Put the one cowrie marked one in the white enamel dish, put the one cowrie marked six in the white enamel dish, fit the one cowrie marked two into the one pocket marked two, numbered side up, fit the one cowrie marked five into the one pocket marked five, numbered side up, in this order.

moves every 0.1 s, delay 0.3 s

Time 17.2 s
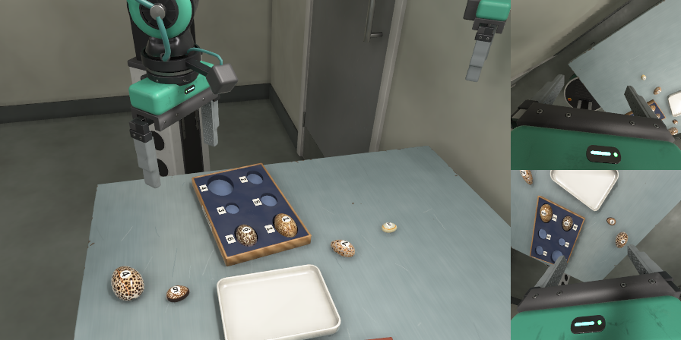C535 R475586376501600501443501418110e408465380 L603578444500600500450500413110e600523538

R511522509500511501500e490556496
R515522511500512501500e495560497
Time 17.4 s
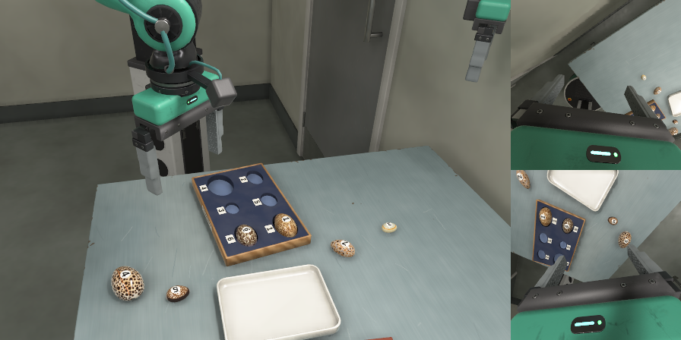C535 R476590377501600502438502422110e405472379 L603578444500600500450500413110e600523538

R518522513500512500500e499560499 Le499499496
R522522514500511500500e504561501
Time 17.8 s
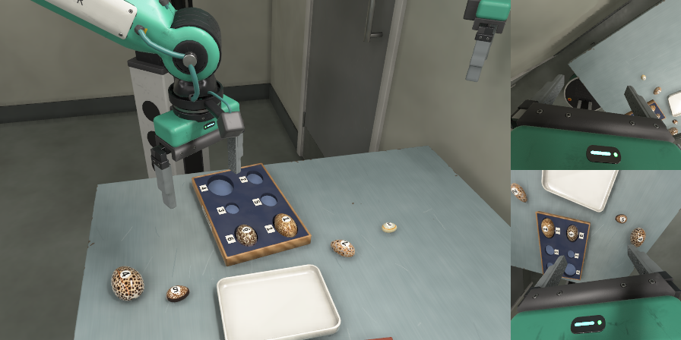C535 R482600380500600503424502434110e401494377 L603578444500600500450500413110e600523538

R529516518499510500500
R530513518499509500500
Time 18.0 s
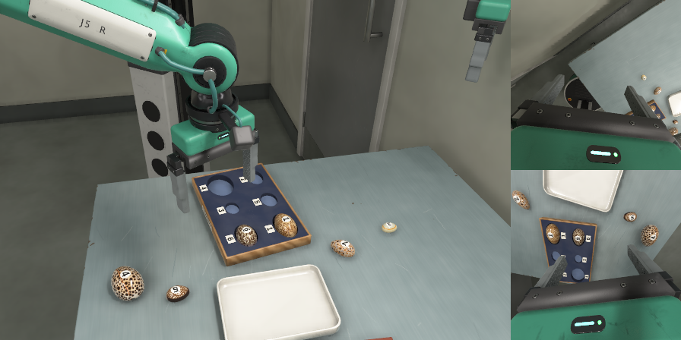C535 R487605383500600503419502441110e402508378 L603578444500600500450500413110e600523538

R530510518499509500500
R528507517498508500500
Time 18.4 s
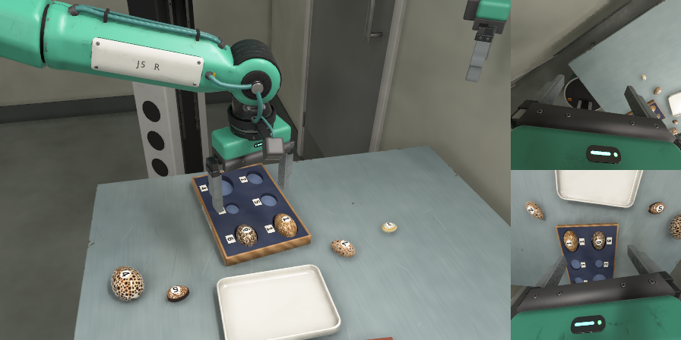C535 R500612391500600503411501454110e409530380 L603578445500600500450500413110e600523538

R517501512499505500500
R512500509
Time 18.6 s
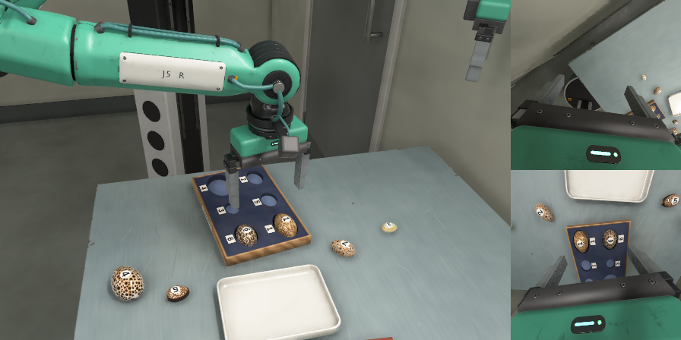C535 R506614394500600502408500460110e414539381 L603578444500600500450500413110e600523538

R507499505499501499500
R502499503
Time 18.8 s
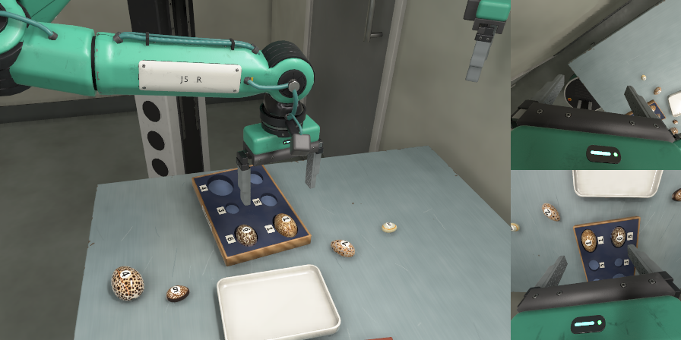C535 R511615396499600501407500463110e419545382 L603578444500600500450500413110e600523538

hold
hold
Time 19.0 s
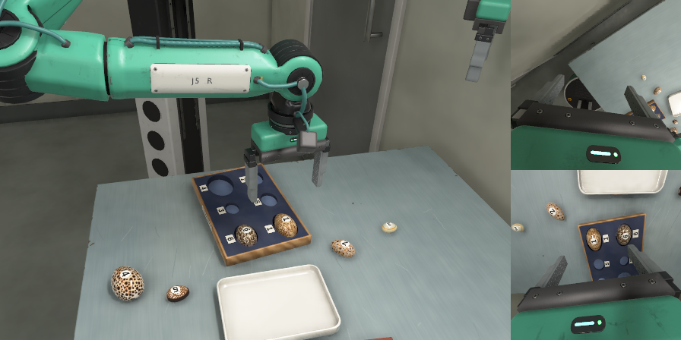C535 R513615398500600500406500465110e422548383 L603578444500600500450500413110e600523538

hold
hold
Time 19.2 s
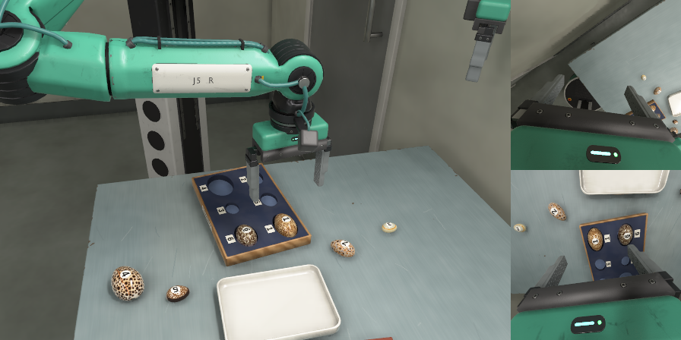C535 R513615398500600500406500465110e422548384 L603578444500600500450500413110e600523538

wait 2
R499498503
hold
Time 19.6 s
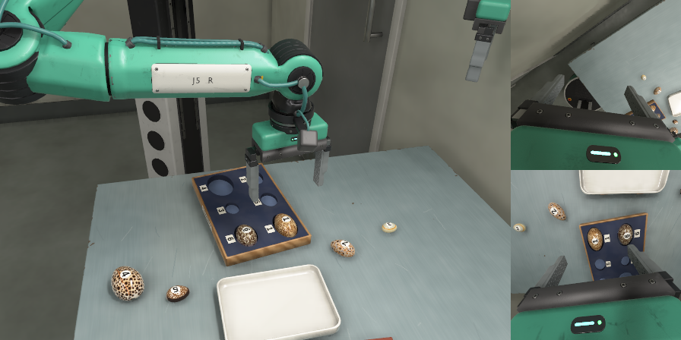C535 R513615398500600500406500465110e422548384 L603578444500600500450500413110e600523538

hold
hold
R500510501500501500460
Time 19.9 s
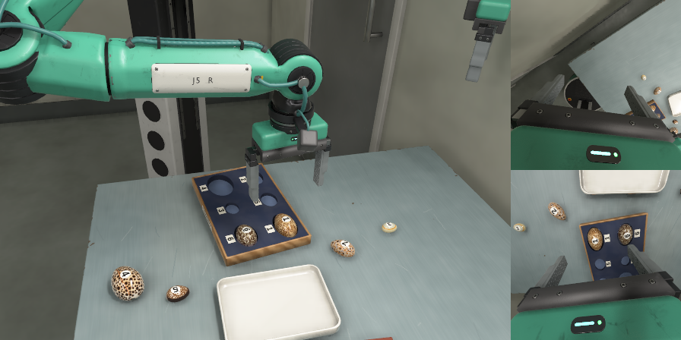C535 R513615398500600500406500465110e422548384 L603578444500600500450500413110e600523538

R500520501500500500460
R499522501500500500460
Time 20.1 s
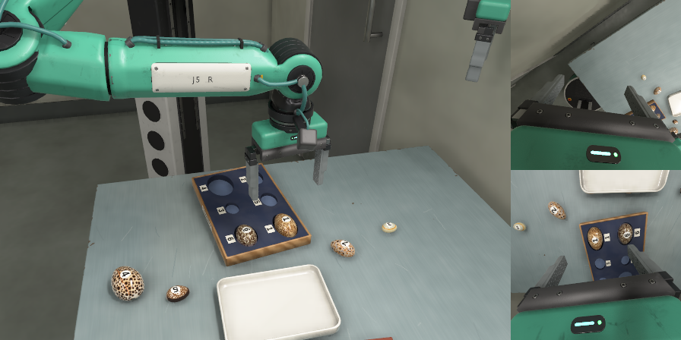C535 R513615399500600500406500465110e422548384 L603578444500600500450500413110e600523538

R499518501500500500460
R500510501500500500470
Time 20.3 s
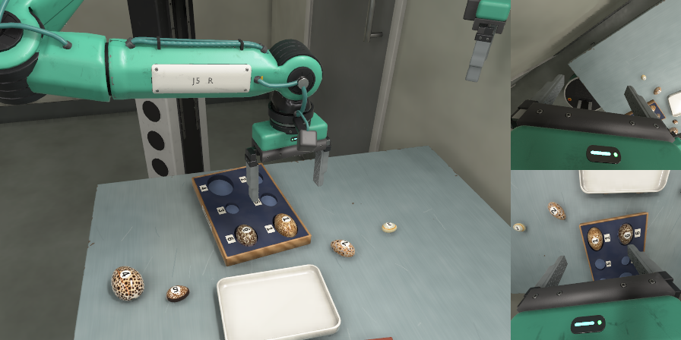C535 R513616398500600500406500466103e422549384 L603578445500600500450500413110e600523538

R500502501
hold
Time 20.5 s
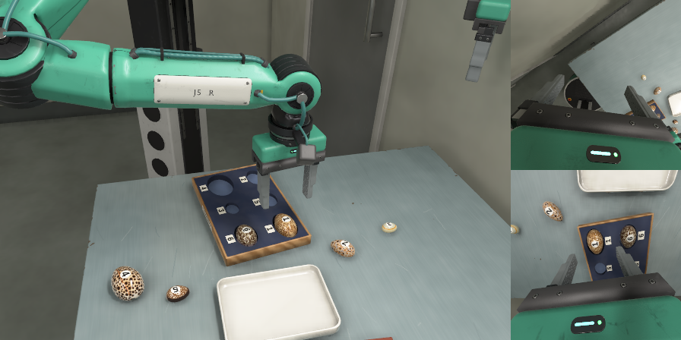C535 R513622398500600500406500465069e422551385 L603578444500600500450500413110e600523538

hold
hold
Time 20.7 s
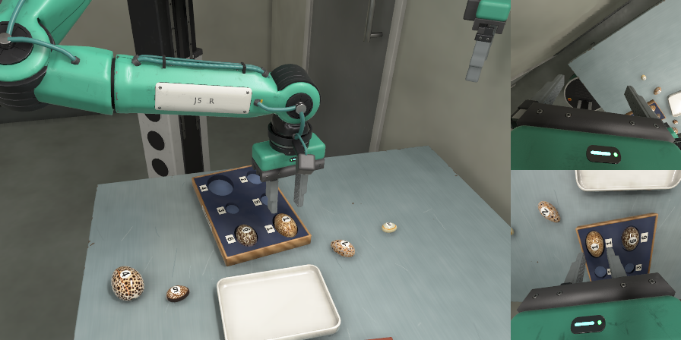C535 R513625398500600501406500465039e422552386 L603578444500600500450500413110e600523538

hold
R499508502
R498517502499501500500
R499519502
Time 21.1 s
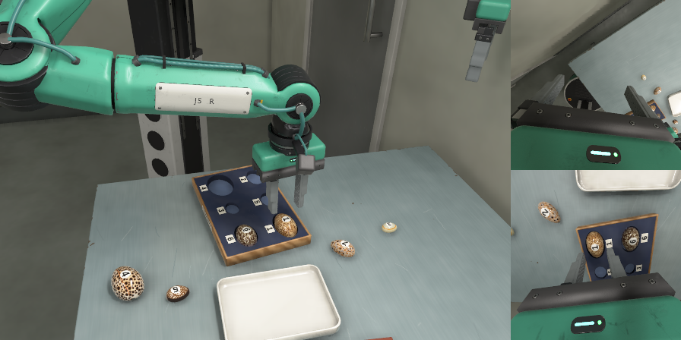C535 R513625398500600501406500465039e422552386 L603578444500600500450500413110e600523538

R500517501
R500513501
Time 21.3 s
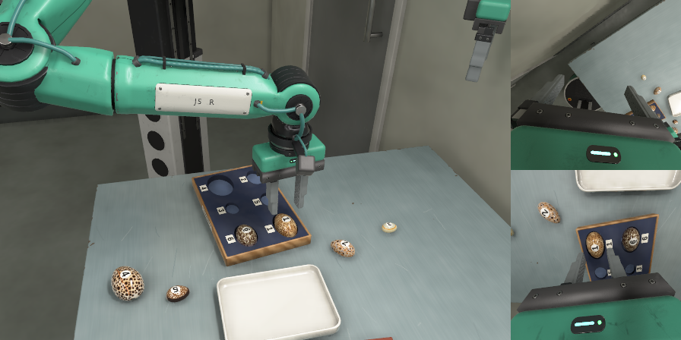C535 R513627398500600500406500466039e422554387 L603578444500600500450500413110e600523538

R499508501
R499504501
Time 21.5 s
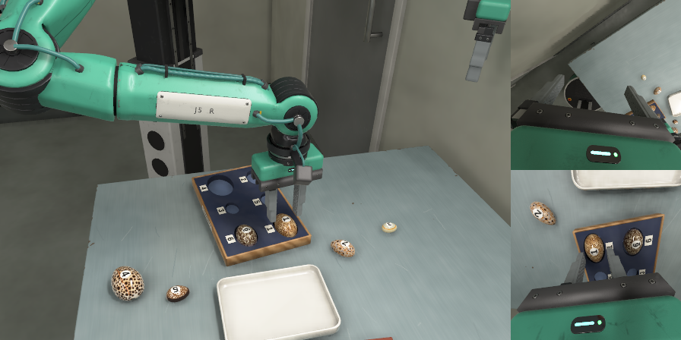C535 R513631399500600500406500466039e423555388 L603578444500600500450500413110e600523538

hold
R500500502
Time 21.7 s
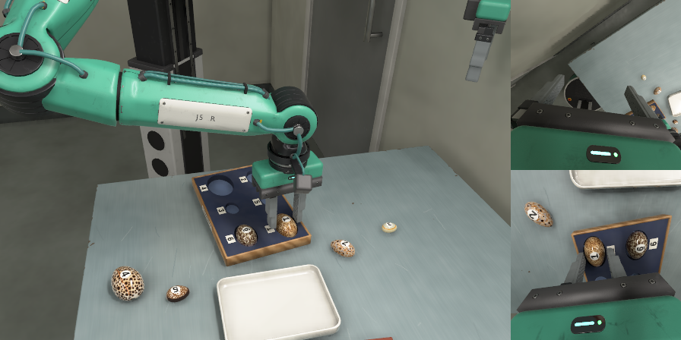C535 R513634398500600500406500466039e423556388 L603578444500600500450500413110e600523538

R500500502500500500493
hold
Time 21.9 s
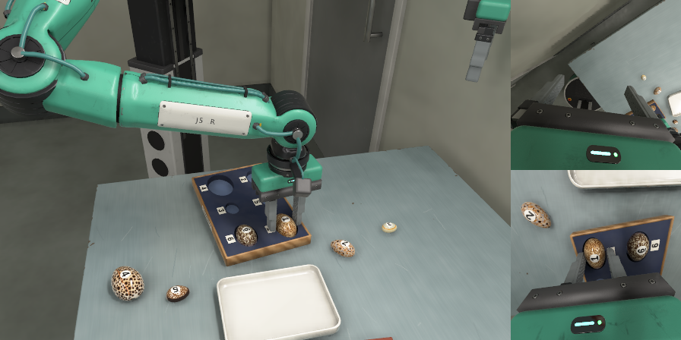C535 R513635398500600500406500466039e423556389 L603578444500600500450500413110e600523538

R500500501500500500493
hold
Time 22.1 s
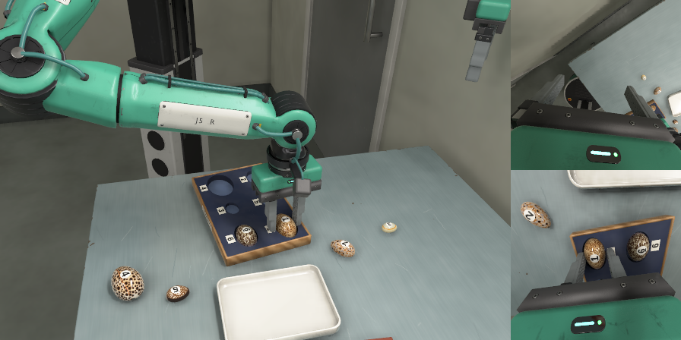C535 R513635398500600500406500466039e423556389 L603578444500600500450500413110e600523538

R499500501500500500493
R499500501500500500504
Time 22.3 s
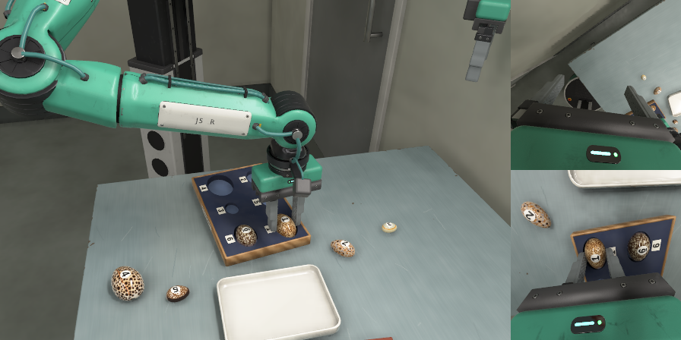C535 R513635399500600500406500466035e423557389 L603578445500600500450500413110e600523538

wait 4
R499493501
R499485500
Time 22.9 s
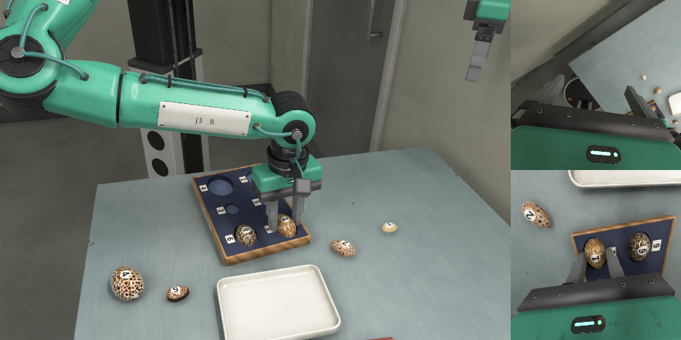C535 R513635399500600500406500466035e423556389 L603578445500600500450500413110e600523538

R499474497
R497468491
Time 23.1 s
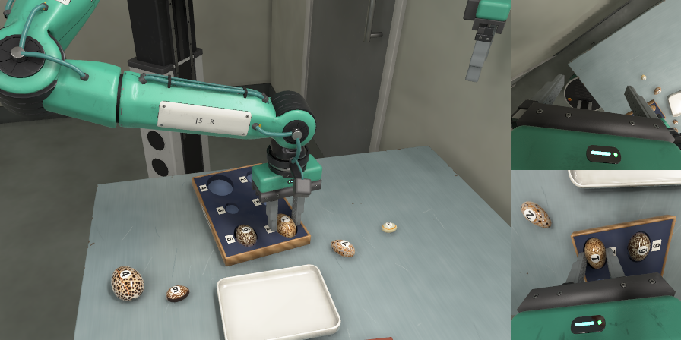C535 R513635399500600500406500466035e423556389 L603578445500600500450500413110e600523538

R493474476
R490484461
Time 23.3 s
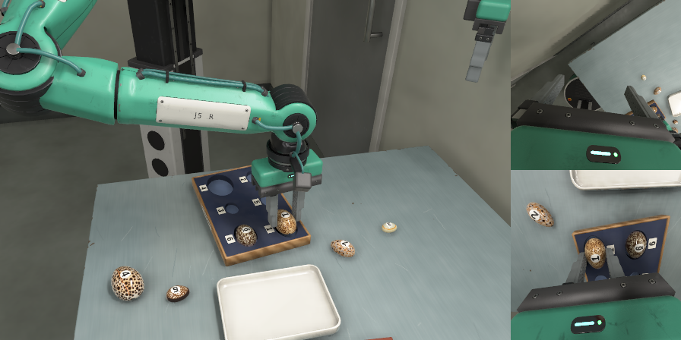C535 R513631398500600500406500466035e422555388 L603578444500600500450500413110e600523538

R488492453
R488497452e495481491
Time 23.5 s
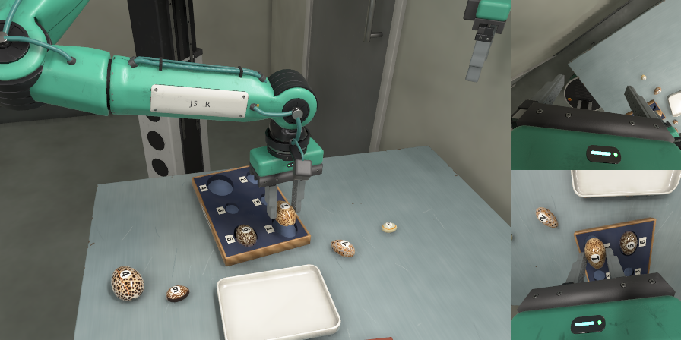C535 R512624395500600500406500466035e421552386 L603578444500600500450500413110e600523538

R487499452
R488500453
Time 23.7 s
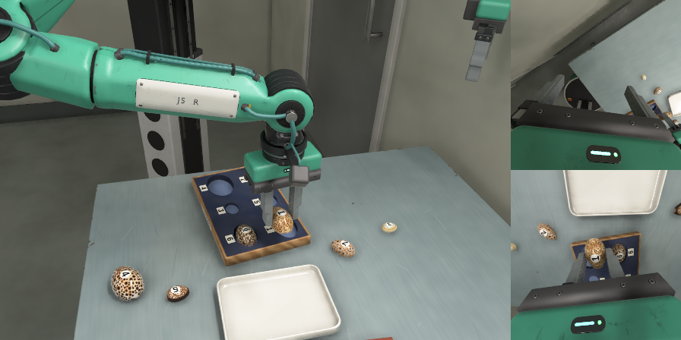C535 R510622385500600500406500466035e419547384 L603578445500600500450500413110e600523538

R489503457
R490507463
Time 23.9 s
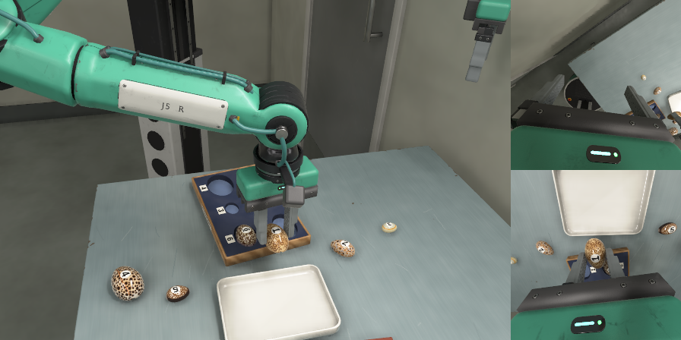C535 R507622374500600500406500466035e417542382 L603578444500600500450500413110e600523538

R492512472
R495514483
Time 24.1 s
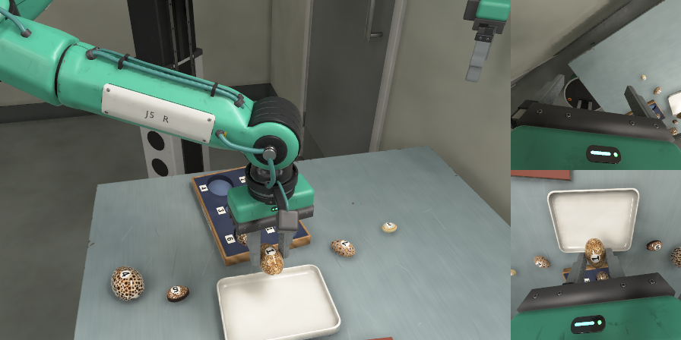C535 R504622363500600501406500466035e416539380 L603578444500600500450500413110e600523538

R497508493
hold
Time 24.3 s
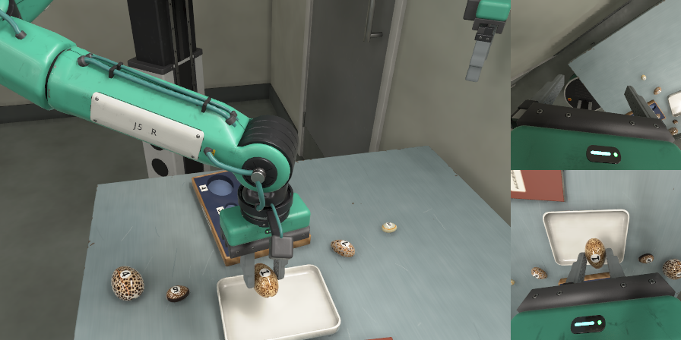C535 R502625355500600501406500466035e417539380 L603578444500600500450500413110e600523538

hold
hold
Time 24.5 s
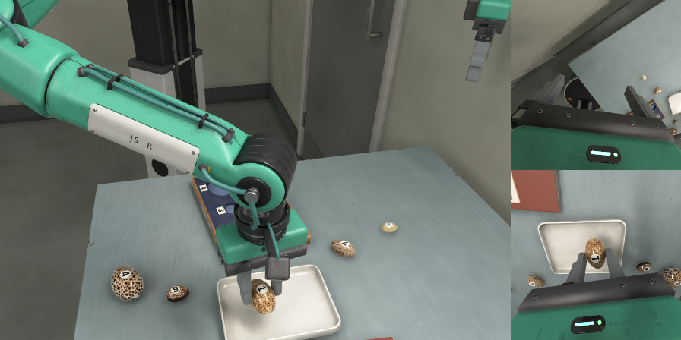C535 R501628352500600500406500466035e418540381 L603578444500600500450500413110e600523538

R499507502
R499515501
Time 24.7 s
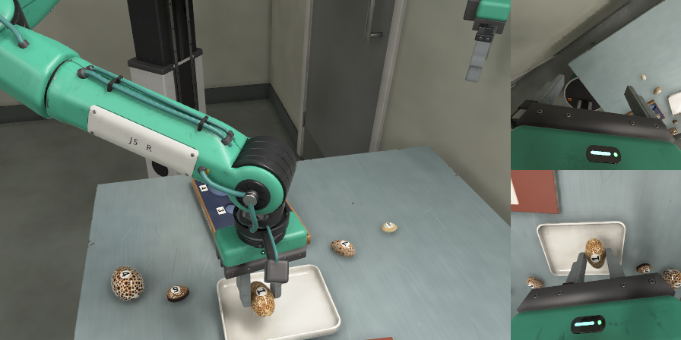C535 R501628352500600500406500466035e418541381 L603578444500600500450500413110e600523538

R499517501
R500512501
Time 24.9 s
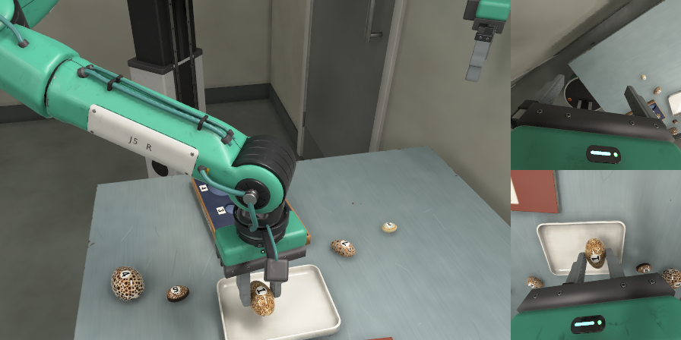C535 R501628352500600500406500466035e418541381 L603578445500600500450500413110e600523538

R500508502
R499504502
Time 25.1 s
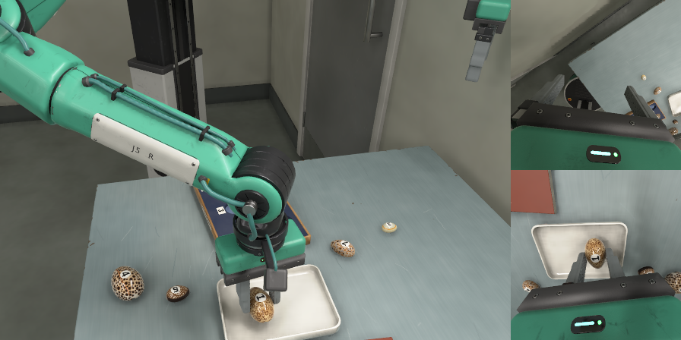C535 R501633352500600500406500466035e419544382 L603578444500600500450500413110e600523538

R499501502
R500500501500500500511
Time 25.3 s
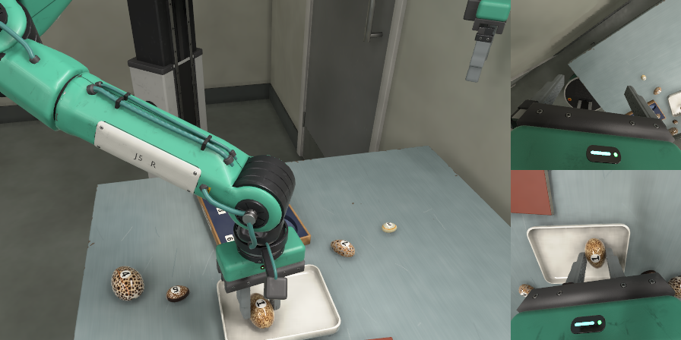C535 R501635352500600500406500466035e419544382 L603578444500600500450500413110e600523538

hold
hold
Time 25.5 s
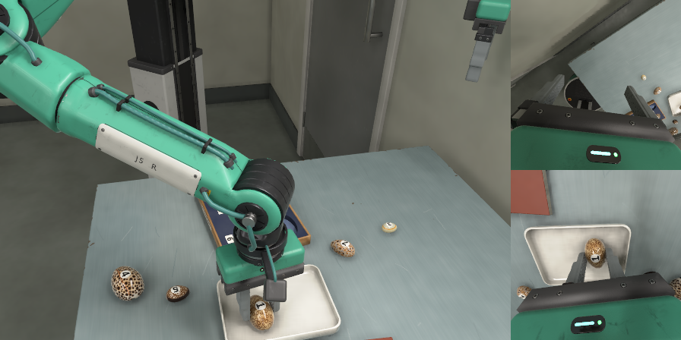C535 R501636352500600500406500466035e420545382 L603578444500600500450500413110e600523538

hold
hold
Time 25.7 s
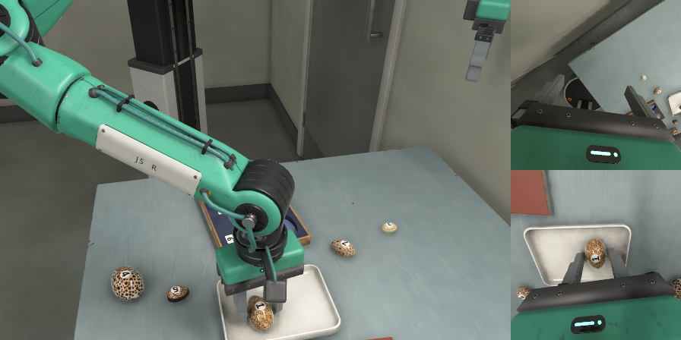C535 R501636352500600500406500466046e420545382 L603578445500600500450500413110e600523538

hold
R499490501
R499480502
R499470507
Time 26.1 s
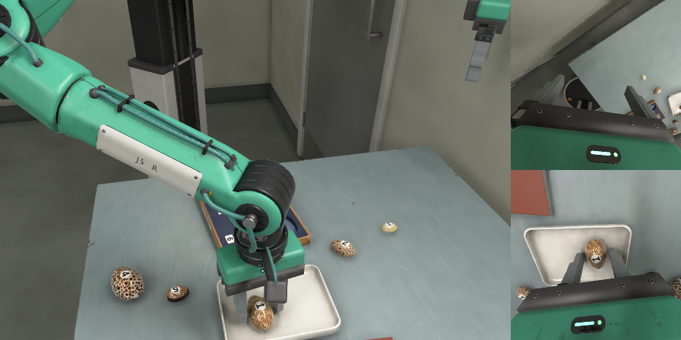C535 R501636352500600500406500466046e420545382 L603578444500600500450500413110e600523538

R497467514500500500497
R495473529
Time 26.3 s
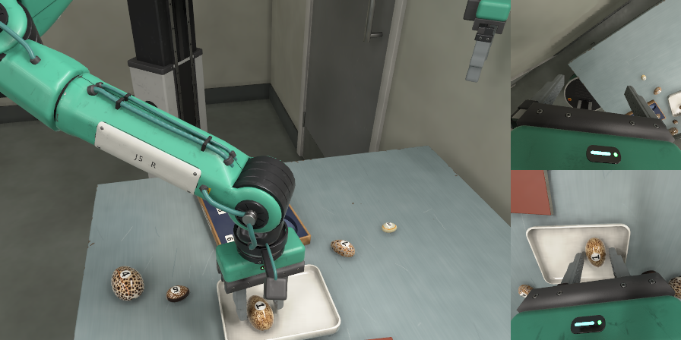C535 R501634352500600500406500466046e419545382 L603578444500600500450500413110e600523538

R493484545
R492493552
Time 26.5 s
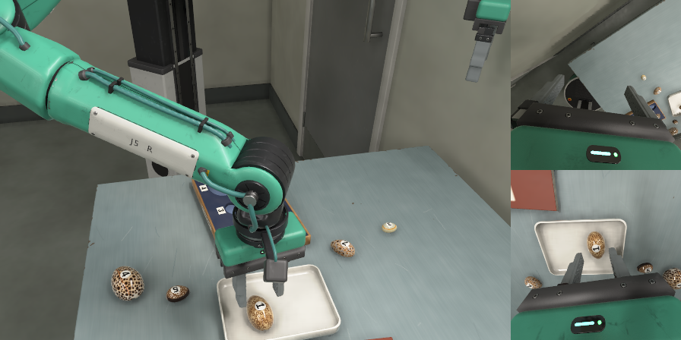C535 R501627354500600500406500466046e417541381 L603578444500600500450500413110e600523538

R492498553
R492501550
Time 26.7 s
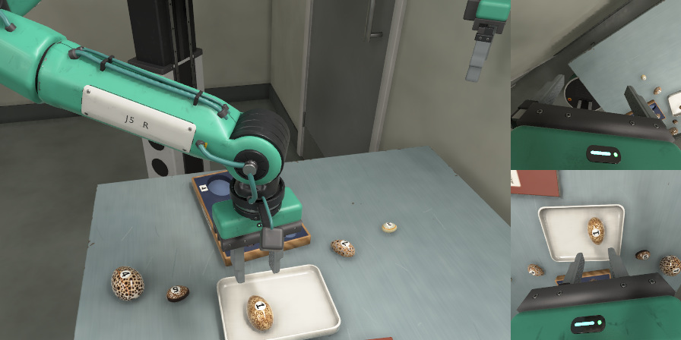C535 R499622364500600500406500466043e412535380 L603578444500600500450500413110e600523538

R493503545
R494506536
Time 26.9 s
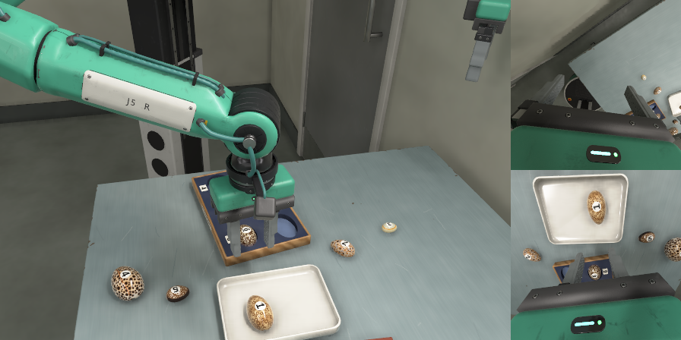C535 R498621373500600500406500466043e411535381 L603578445500600500450500413110e600523538

R496508525
R498504514
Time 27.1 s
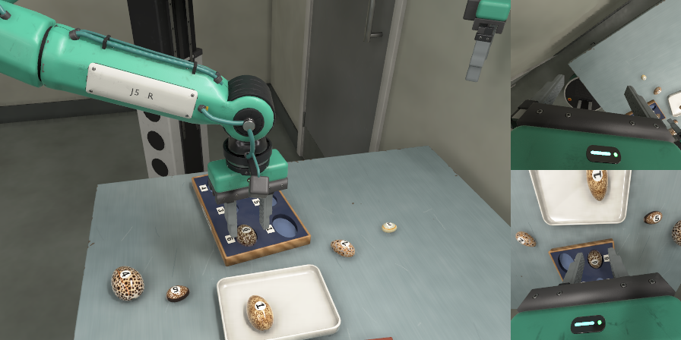C535 R497622383500600500406500466043e409534381 L603578445500600500450500413110e600523538

hold
hold
